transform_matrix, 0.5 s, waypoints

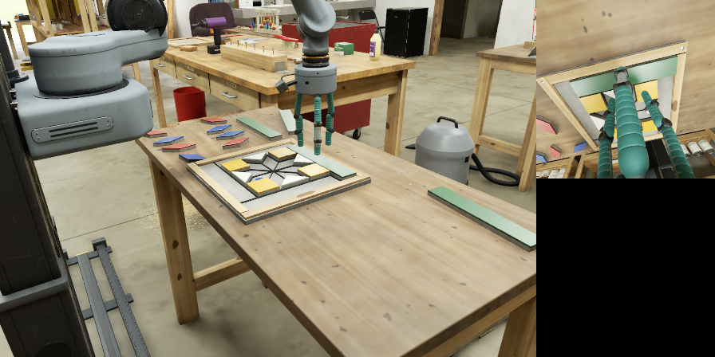R 580 35 70, 0 0 -100, 50 -86 0, 68. Base. Camera -17 -776 451, 44 79 -43, 86 -50 -4
matrix: 0.863 0.504 0.004 0.580 0.504 -0.863 -0.001 0.035 0.003 0.002 -1.000 0.070; gripper: 0.068
base: 0.000 0.000 0.000

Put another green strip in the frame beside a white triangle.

matrix: 0.864 0.504 0.005 0.579 0.504 -0.864 -0.001 0.036 0.004 0.003 -1.000 0.069
base: 0.000 -0.059 0.000
